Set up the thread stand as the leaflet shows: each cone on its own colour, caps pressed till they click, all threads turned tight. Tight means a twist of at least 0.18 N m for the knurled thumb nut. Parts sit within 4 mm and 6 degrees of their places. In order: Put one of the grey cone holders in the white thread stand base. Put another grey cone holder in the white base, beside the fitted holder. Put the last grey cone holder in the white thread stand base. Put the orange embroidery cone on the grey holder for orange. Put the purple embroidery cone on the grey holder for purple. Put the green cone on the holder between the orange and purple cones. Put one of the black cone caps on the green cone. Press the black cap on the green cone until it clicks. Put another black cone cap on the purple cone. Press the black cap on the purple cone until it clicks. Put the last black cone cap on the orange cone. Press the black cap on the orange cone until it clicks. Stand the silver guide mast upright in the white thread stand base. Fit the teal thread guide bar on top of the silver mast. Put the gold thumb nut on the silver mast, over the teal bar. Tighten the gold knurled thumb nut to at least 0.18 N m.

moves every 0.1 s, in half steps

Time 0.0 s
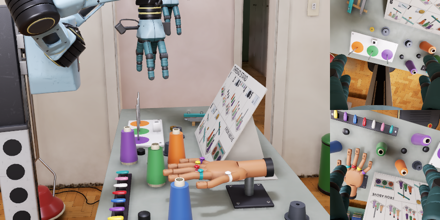C516 R493548518500600500470500595112t519434631i519566631m481566631r481434631e432505474 L504529609500600500529500404111t519566631i519434631m481434631r481566631e448489660

R496498501 L496498501
B499496500
B497485501
B494471502
B491460503
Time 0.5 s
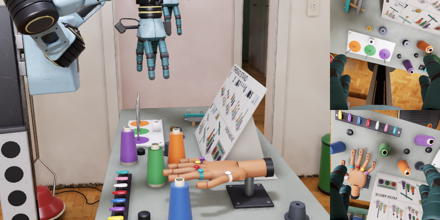C516 R493547512500600499470501595112t519434631i519566631m481566631r481434631e432505468 L504529604500600499530499405111t519566631i519434631m481434631r481566631e448489654

B490457503
R499502492 B491462503
L498500505 B494473502
B498488501
hold
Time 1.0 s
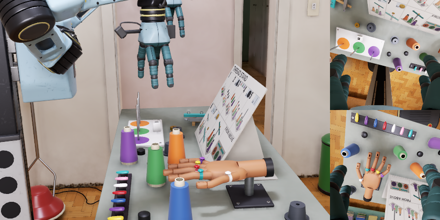C516 R495548496500600501469500595112t519434631i519566631m481566631r481434631e435505451 L506529587500600500530501405111t519566631i519434631m481434631r481566631e449489638

hold
hold
hold
hold
hold
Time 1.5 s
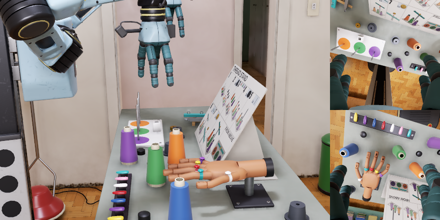C516 R495548496500600500469500595112t519434631i519566631m481566631r481434631e435505452 L506529588500600500530500405111t519566631i519434631m481434631r481566631e449489638

hold
hold
hold
hold
hold
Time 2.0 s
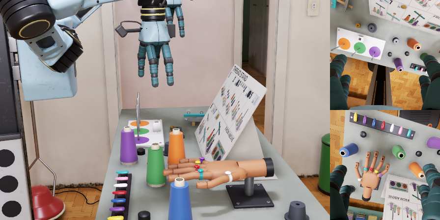C516 R495548497500600500469500595112t519434631i519566631m481566631r481434631e435505452 L506529588500600500530500405111t519566631i519434631m481434631r481566631e449489638

R509504495t500512500i500488500m500488500r500512500 L492502512t500488500i500512500m500512500r500488500
R524510491501502497500 L488504530
R554522478502504495500t500511500i500489500m500489500r500511500 L475510559t500489500i500511500m500511500r500489500
R581532465503504490500t500510499i500490499m500490499r500510499 L466514586t500489499i500510499m500510499r500490499
R604544454502506489500t500511500i500490500m500490500r500510500 L456520609t500489500i500511500m500511500r500489500
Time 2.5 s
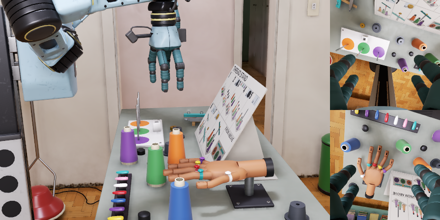C516 R502551494502600502470499595088t519448631i519553632m481553632r481447632e438507451 L503531595500600500530500405088t519552631i519447631m481447631r481553631e447489646

R619550446501506487500t500511500i500489500m500489500r500511500 L449524624t500489500i500511500m500511500r500489500
R626554443501508487500t500512500i500489500m500489500r500511500 L446526634t500488500i500512500m500512500r500488500e434512613
R629554440503508484500t500511500i500489500m500489500r500511500 L443526637t500489500i500511500m500511500r500489500
R627552441503508484500t500505500i500489500m500489500r500511500e575572501 L444526635t500495500i500510500m500510500r500490500
R622550443501508485500t500505500i500496500m500496500r500504500e581612505 L446524628t500496500i500505500m500505500r500495500
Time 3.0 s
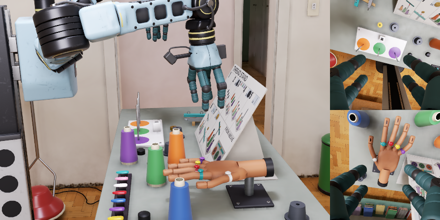C516 R529561482511599504474499597055t519465631i519536631m481536631r481464632e452516451 L493536622501600500530499405055t519535631i519464631m481464631r481536631e434491667

R615550443501508485500i500496500m500496500r500504500 L450524622i500502500m500502500r500498500
R610552447501508487500t500506499i500493499m500493499r500507499 L452524617t500491498i500511498m500511498r500489498
R609552450501510487500t500501500i500499500m500499500r500501500 L452524617t500498500i500503500m500503500r500497500
R614552452499508487500i500499500m500499500r500501500 L450524622t500501500i500501500m500501500r500499500
R620556454499508487500 L447524631i500497501m500497501e420548558
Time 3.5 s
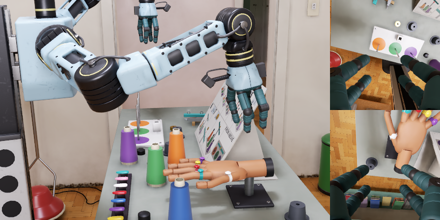C516 R551571471519598506479498598048t519468631i519532631m481532631r481468631e468543457 L484540644500600500530499405046t519532631i519469631m481469631r481531631e421499682

R620566454499508485500 L444526639r500502500e417550553
R612584457500508483500 L444526639i500498500m500498500e417554547
R591606463499508481500 L444528639r500501500e421560541
R566624471499508481500 L443528637e423560534
R540634481498510484500e497552520 L442528640
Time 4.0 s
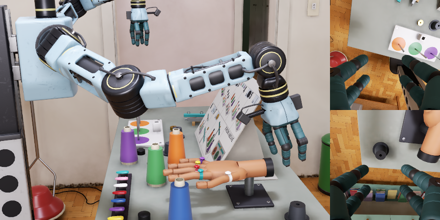C516 R570589464528596506484498599048t519468631i519532631m481532631r481468631e480551468 L474546671500600499530499405050t519533631i519467631m481467631r481532631e404509692

R519630488499508485500 L443526637
R507606495 L445526632
R499574498499504492500 L450524617
R497542499 L460518592
R497520499 L471512565
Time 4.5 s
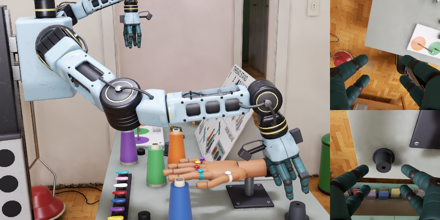C516 R572606463534594504488500599048t519468631i519532631m481532631r481468631e478558469 L465550693500600499530499405050t519533631i519467631m481467631r481533631e393520695

L482506537
hold
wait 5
R496496501
L496498501
hold
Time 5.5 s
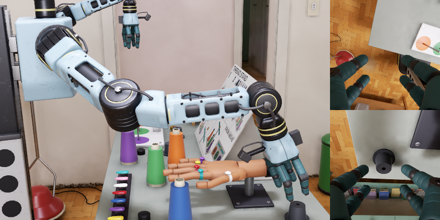C516 R572606463534594504488500599048t519468631i519532631m481532631r481468631e477559469 L464551696500600500530500405050t519533631i519467631m481467631r481533631e392521695

hold
hold
R497512497
R496528495
R496556495
R497574497
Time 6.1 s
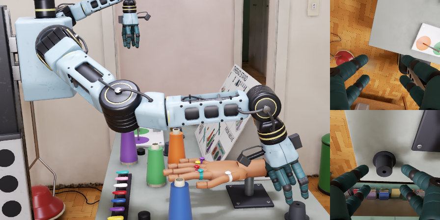C516 R572610462534594504488500599048t519468631i519532631m481532631r481468631e477560469 L464551697500600500530500405050t519533631i519467631m481467631r481533631e392521695

R497574499
R497560499
R497536499
hold
hold
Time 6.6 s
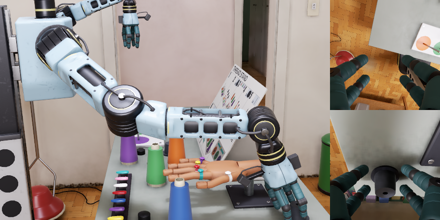C516 R572621462534594504488500599048t519468631i519532631m481532631r481468631e478563472 L464551697500600500530500405050t519533631i519467631m481467631r481533631e392521695

hold
hold
R498500501t500506500i500494500m500494500r500506500
Rt500512500i500488500m500488500r500512500
R498502501t500512500i500488500m500488500r500512500
Rt500509500i500491500m500491500r500509500
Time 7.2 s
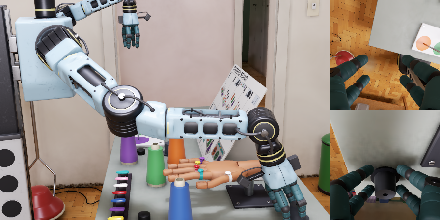C516 R572621462534594504488500599034t519476631i519526631m481526631r481474631e478563472 L464551697500600500530500405050t519533631i519467631m481467631r481533631e392521695

Rt500503499i500495498m500494498r500506498
R498498501t500504498i500491497m500488496r500512496
Rt500508496i500486494m500482493r500518493
R498494501m500482493r500518493
R497482499
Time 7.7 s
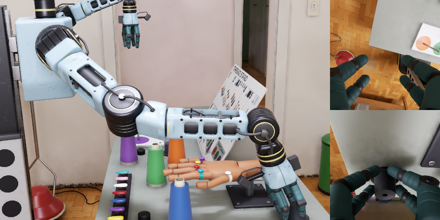C516 R572621462534594504488500599006t519487628i519509627m481523631r481477631e478563472 L464551697500600500530500405050t519533631i519467631m481467631r481533631e392521695

R497466499t500501500i500497499r500518494
R497434499
R497404499
R497376499
R496360501
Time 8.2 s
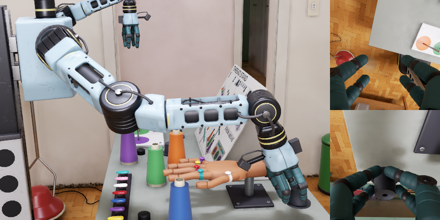C516 R572611462534594504488500599002t519488628i519506626m481523631r481477631e477559469 L464551697500600500530500405050t519533631i519467631m481467631r481533631e392521695

R491354510
R481354522
R460374547
R440400572
R422436594
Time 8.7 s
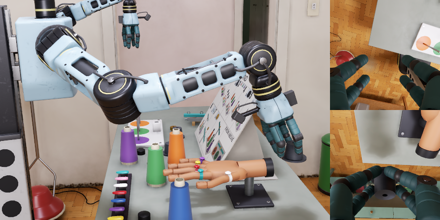C516 R568583468535594504488500599002t519488628i519506626m481523631r481477631e475553464 L464551697500600500530500405050t519533631i519467631m481467631r481533631e392521695

R411466609
R405488617
R403498622
R403504622
R402504625
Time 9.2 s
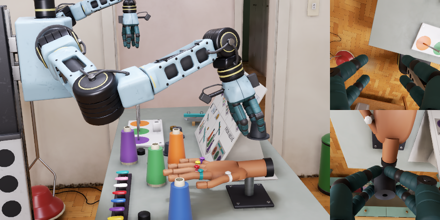C516 R551579489535594503488501599002t519488628i519506626m481523631r481477631e466551457 L464551697500600500530500405050t519533631i519467631m481467631r481533631e392521695

R402506625
R401504623
R403504622503500501500
R403504622
R404504624
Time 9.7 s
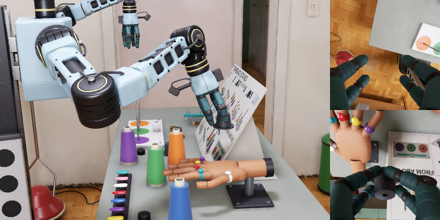C516 R533580513535594503488501599002t519488628i519506626m481523631r481477631e466553458 L464551697500600500530500405050t519533631i519467631m481467631r481533631e392521695

R404502624e544534543
R405502626e557520549
R404502624e566506556
R404502624e575504568
R404502624e581502583
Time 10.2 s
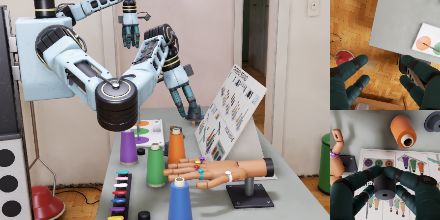C516 R515581537534594504488500599002t519488628i519506626m481523631r481477631e476557467 L464551697500600500530500405050t519533631i519467631m481467631r481533631e392521695

R404502624500498500500e586496598
R404502624e588488612
R403502622e586476624
R403502622e580466637
R403504622e571452646
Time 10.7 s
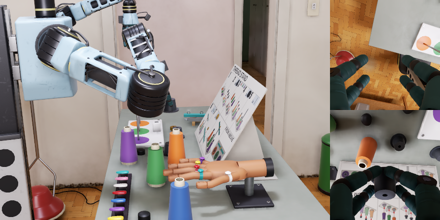C516 R497581561534594504488501599002t519488628i519506626m481523631r481477631e492555488 L464551697500600500530500405050t519533631i519467631m481467631r481533631e392521695

R403504622e560440653
R402504621e545428658
R404504620e529418660
R407504615e510410657
R414504605e498404640 L499498496
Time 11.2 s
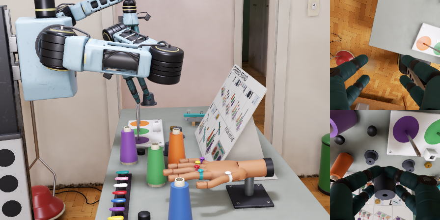C516 R480582584534594503488501599002t519488628i519506626m481523631r481477631e501542519 L464551697500600500530500405050t519533631i519467631m481467631r481533631e392521695

R431504584502500499500e487412612
R450504560e485428578
R470502535e489456545
Re493476522
R491498505
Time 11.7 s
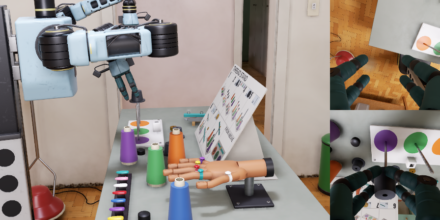C516 R471583596535594503488501599002t519488628i519506626m481523631r481477631e499530534 L464551697500600500530500405050t519533631i519467631m481467631r481533631e392521695

hold
hold
hold
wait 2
R500500496
hold
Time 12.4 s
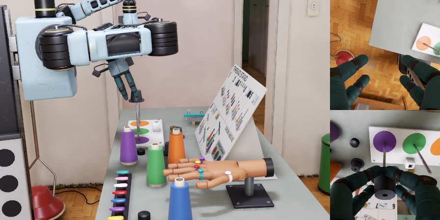C516 R470582596534594504488500599002t519488628i519506626m481523631r481477631e499529535 L464551697500600500530500405050t519533631i519467631m481467631r481533631e392521695

hold
R499500496
R499500496
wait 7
R499510496501500502500
R499522496
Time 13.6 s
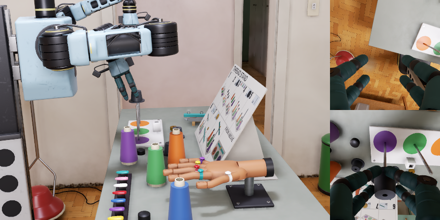C516 R470583596534594504488500599002t519488628i519506626m481523631r481477631e499529534 L464551697500600500530500405050t519533631i519467631m481467631r481533631e392521695

R499542496
R499560498
R499584498
R497606499
R499620496
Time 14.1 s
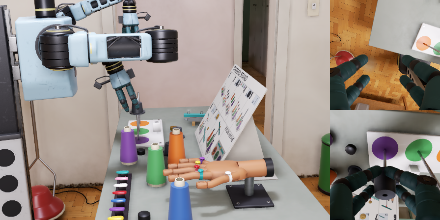C516 R470595596533594504488500599002t519488628i519506626m481523631r481477631e499535535 L464551697500600500530500405050t519533631i519467631m481467631r481533631e392521695

R499624496
R499610496
R499590496
R499566496
R497544497
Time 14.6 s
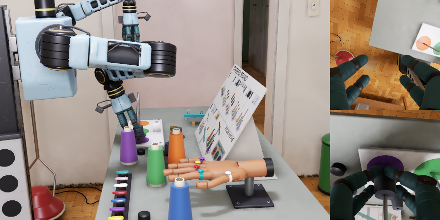C516 R470616596533594504488500599002t519488628i519506626m481523631r481477631e497545536 L464551697500600500530500405050t519533631i519467631m481467631r481533631e392521695

R497526497
hold
hold
hold
R499500498
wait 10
Rt500498500i500503501m500486495r500515495
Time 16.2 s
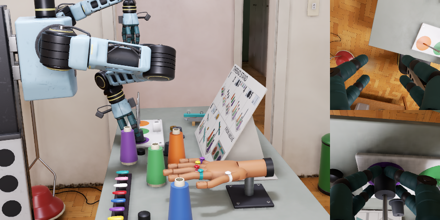C516 R470619596533594504488500599002t519488628i519506626m481523631r481477631e497547536 L464551697500600500530500405050t519533631i519467631m481467631r481533631e392521695

R499498498t500489502i500514504m500496499r500504498
R499496498t500481503i500524505m500508500r500492500
R499494498t500481502i500524504m500511500r500489500
R499486498t500487501i500517502m500512500r500489500e503486501
R499472498m500507500r500493500
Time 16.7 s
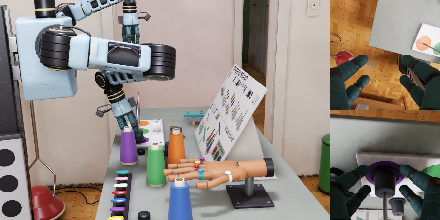C516 R470618596533594504488500599048t519467631i519531631m481533631r481467631e497546536 L464551697500600500530500405050t519533631i519467631m481467631r481533631e392521695

R499442498m500502500r500497500
R499412498
R499384498
R497366497
R499362496
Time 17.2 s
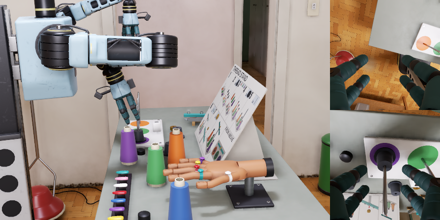C516 R470602596533594504488500599052t519466631i519534631m481534631r481466631e499538535 L464551697500600500530500405050t519533631i519467631m481467631r481533631e392521695

R499368496e504436494 Le502498499
R499394496e499430498
R499424496e497432499
R499454498e497450499
hold
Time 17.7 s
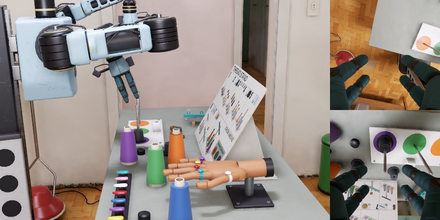C516 R470583596533594505488500599052t519466631i519534631m481534631r481466631e499526534 L464551697500600500530500405050t519533631i519467631m481467631r481533631e392521695

hold
hold
hold
hold
B499503498
B497510494
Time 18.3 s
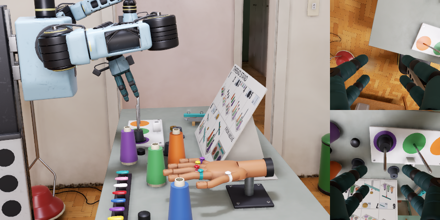C516 R470582596533594504488500599052t519466631i519534631m481534631r481466631e498525534 L464551697500600500530500405050t519533631i519467631m481467631r481533631e392521695

B494521487
B490533480
B487543474
B485550469
B485555466
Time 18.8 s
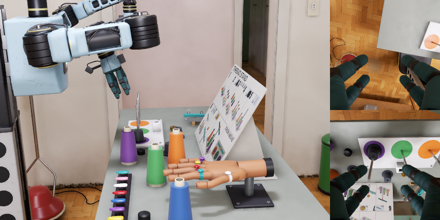C516 R460582608534594501497500600052t519466631i519534631m481534631r481466631e485525542 L463551709500600500522500402050t519533631i519467631m481467631r481533631e391521711

B484557465
B484557465
B484555466
B486550469
B488542473
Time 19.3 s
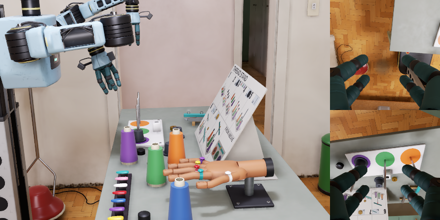C516 R450582625533594497509500600052t519466631i519534631m481534631r481466631e466525557 L465551725500600500510500400050t519533631i519467631m481467631r481533631e394521736

B490533479
B493523486
B497512493
hold
hold
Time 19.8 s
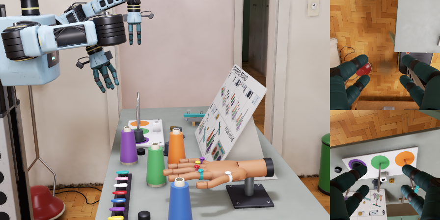C516 R447582630533594496513500599052t519466631i519534631m481534631r481466631e460525562 L466551729500600500506500400050t519533631i519467631m481467631r481533631e396520745

hold
R496498501
hold
hold
hold
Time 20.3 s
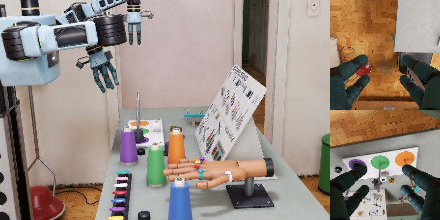C516 R447582630533594496513500599052t519466631i519534631m481534631r481466631e460525563 L466551730500600500506500400050t519533631i519467631m481467631r481533631e395521745

hold
R508498487t500501500i500498500m500498500r500502500
R519498475t500505499i500492499m500492499r500508499
R540496450500498500500t500503500i500496500m500496500r500504500
R559496424t500500501i500501500m500500501r500500501
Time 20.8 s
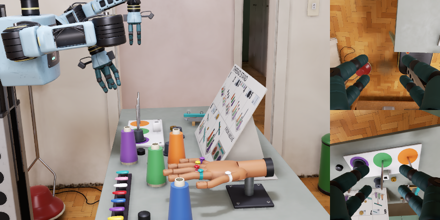C516 R450581627533594496512500599044t519469630i519529631m481530630r481470630e460525559 L466551730500600500506500400050t519533631i519467631m481467631r481533631e395521745

R579494403500498500500m500503501r500497501
R590494388500498500500t500499500
R595494382r500499500
R597494381499496498500
R599494380
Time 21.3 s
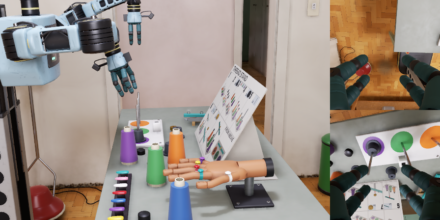C516 R469580605533594497510499599049t519468631i519532631m481532631r481468631e454526533 L466551729500600500506500400050t519533631i519467631m481467631r481533631e395521745

R599494380
R598494378499498498500e435502404
R598496378497498500500
R598506378499496498500
R595522385
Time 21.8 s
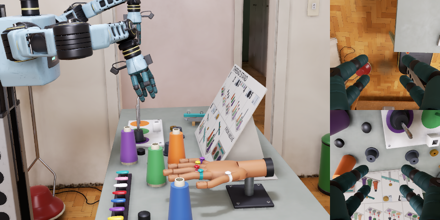C516 R488580583534594498508499600049t519468631i519532631m481532631r481468631e442527514 L466551729500600500506500400050t519533631i519467631m481467631r481533631e395521745

R579558401499496498500
R563592422
R540616450499496498500
R521624471e501536502
R506606488e503534505
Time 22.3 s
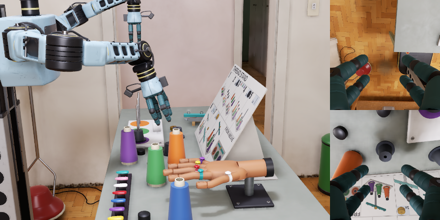C516 R499596570534594498506500600049t519468631i519532631m481532631r481468631e437534509 L466551729500600500506500400050t519533631i519467631m481467631r481533631e395521745

R498580497e509522509
R496548501e505518507
Re502510503
hold
hold
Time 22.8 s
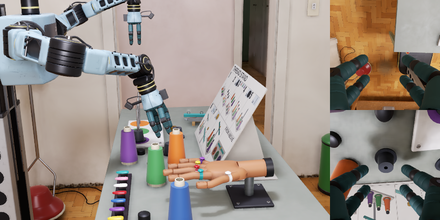C516 R499606570534594498506500600049t519468631i519532631m481532631r481468631e438537510 L466551729500600500506500400050t519533631i519467631m481467631r481533631e395520745

hold
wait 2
R498514501
R498530501
R498558501
R498576501
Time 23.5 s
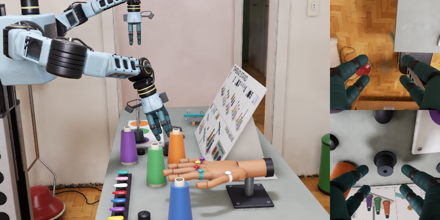C516 R499610570534594498506500600049t519468631i519532631m481532631r481468631e438538510 L466551729500600500506500400050t519533631i519467631m481467631r481533631e395520745

R498576501
R497562500
R497538500
hold
hold
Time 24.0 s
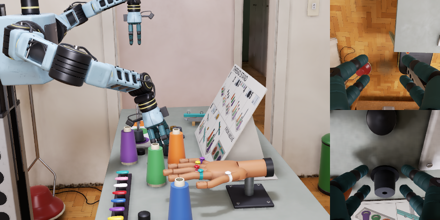C516 R499621571534594498506500600049t519468631i519532631m481532631r481468631e439543512 L466551729500600500506500400050t519533631i519467631m481467631r481533631e395520745

hold
hold
R499500498t500506500i500494500m500494500r500506500
R499502498t500512500i500488500m500488500r500512500
Rt500512500i500488500m500488500r500512500
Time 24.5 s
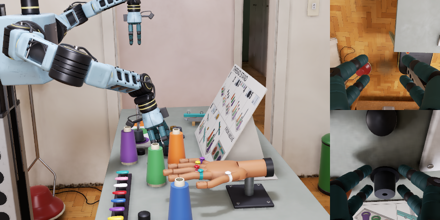C516 R499622571534594498506500600034t519475631i519526631m481525631r481474631e439543512 L466551729500600500506500400050t519533631i519467631m481467631r481533631e395520745

R497502500t500511500i500488500m500488500r500512500
Rt500501499i500497499m500496498r500504498
R497500500t500502498i500494497m500490496r500511496
R499498498t500505497i500489495m500483493r500517493
R499494498t500507497i500488495m500482493r500518493
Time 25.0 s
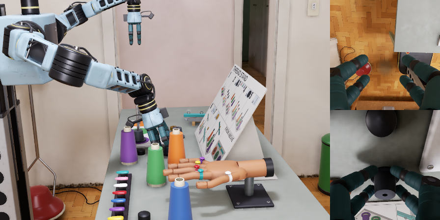C516 R499622571534594498506500600013t519484629i519513628m481523631r481477631e439543513 L466551729500600500506500400050t519533631i519467631m481467631r481533631e395520745

R499482498m500482494r500518494
R497464500t500502500i500496499r500517494
R499432498i500499500e499466491
R498398501e494460487
R493372507e494452487
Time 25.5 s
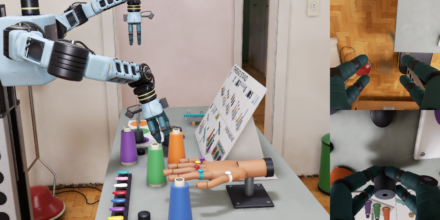C516 R499611571535594498506500600004t519487628i519508626m481523631r481477631e439540511 L466551729500600500506500400050t519533631i519467631m481467631r481533631e395521745

R487358519e497450492
R472364544
R457378571
R441408600498498501500
R429432618
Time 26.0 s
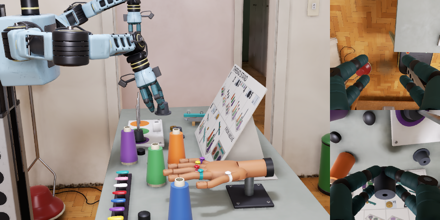C516 R492588582534594498505500600004t519487628i519508626m481523631r481477631e441531513 L466551729500600500506500400050t519533631i519467631m481467631r481533631e395521745

R423452630e565474582
R420462634e567478595
R419468635e564474609
R419470635
R421478628
